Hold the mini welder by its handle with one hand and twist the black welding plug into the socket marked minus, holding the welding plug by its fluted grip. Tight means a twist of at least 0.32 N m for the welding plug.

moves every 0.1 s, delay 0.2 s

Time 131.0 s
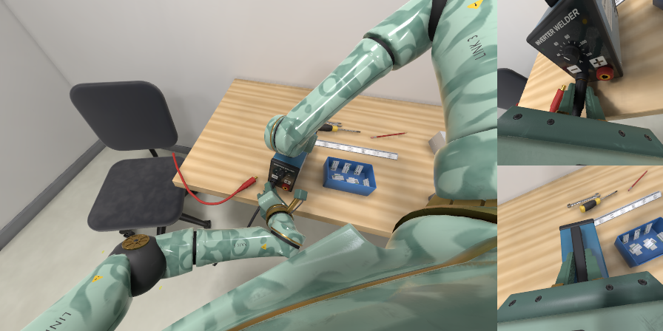C552 R541602349534568565589499454020e573515327 L520633324495545589562571467020e455588260

hold
hold
hold
hold
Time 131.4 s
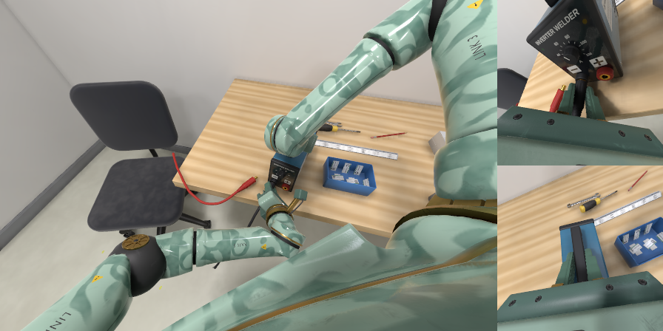C552 R541602349534568565589499454020e573515327 L520633324495545589562571467020e455588260

hold
hold
hold
hold
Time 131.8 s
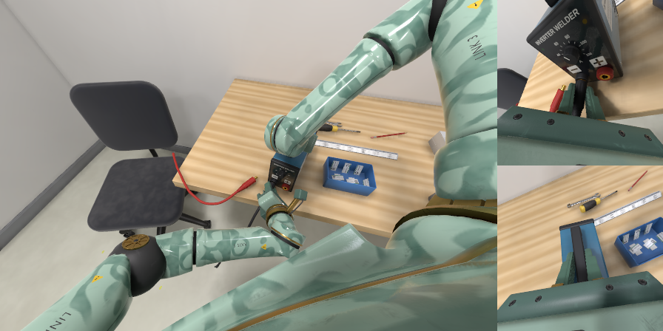C552 R541602349534568565589499454020e573515327 L520633324495545589562571467020e455588260

hold
hold
L500499499501500500516
hold
hold
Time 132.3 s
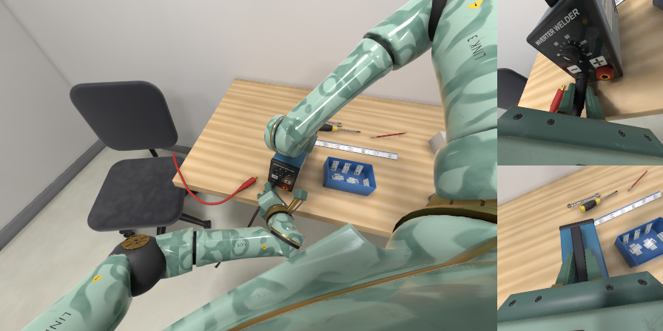C552 R541602349534568565589499454020e573515327 L520633324495545589562571467020e455588260

hold
L500499498499500498500
L500499498496501491500
L501500499494502485500
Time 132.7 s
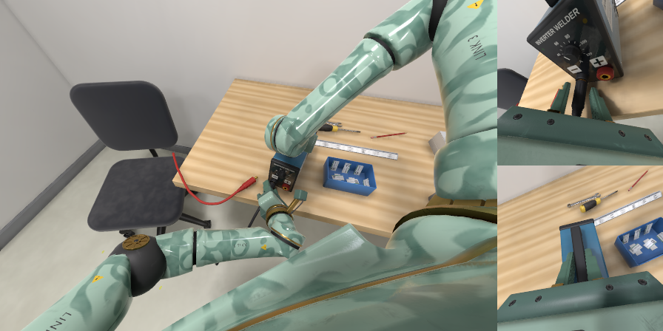C552 R541602349534568565589499454020e573515327 L520633324495545589562571468036e455588260

L500500499493501483500
L501500499492500483500
L501500498491500483500
L501500498491501483500
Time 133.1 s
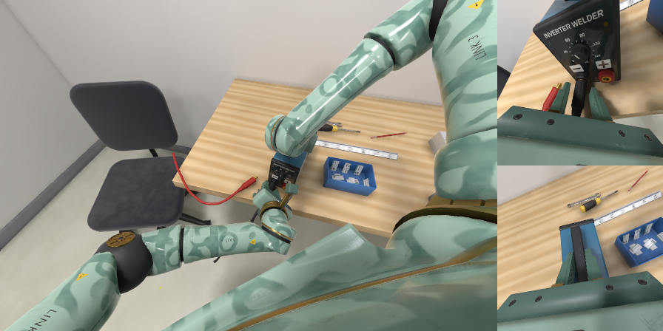C552 R541602349534568565589499454020e574515327 L520633324507553585575553461036e449587261

L501499498491501483500
L501499499491500483500
L501499499491500483500
L501499498492500483500
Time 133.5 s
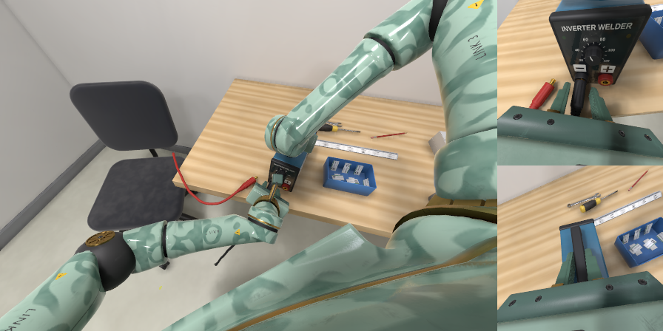C552 R541602349534568565589499454020e574515327 L521633324522560577585527455036e442586261

L501499498492500483500
L501499498491500483500
L501499499491501483500
L501499498492501483500
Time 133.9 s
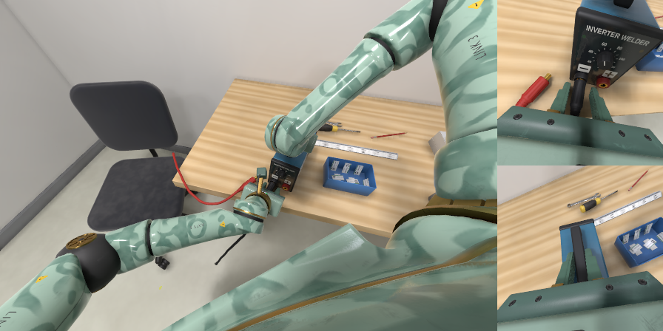C552 R541602349534568565589499454020e574515327 L521633324537562569589498454036e436586260

L500498499492500483500
L501498498492500485500
hold
hold
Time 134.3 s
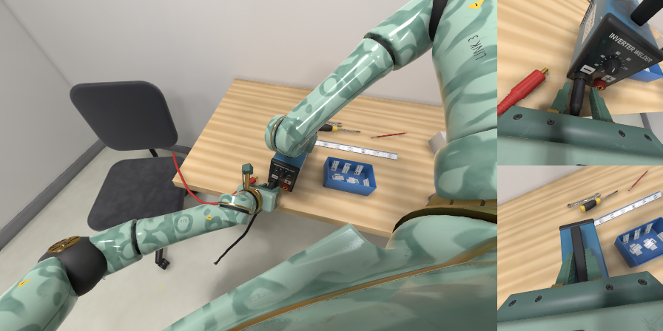C552 R541602349534568565589499454020e574515327 L522633324553559561585470456036e430586259

L500499499500500500464
hold
hold
hold
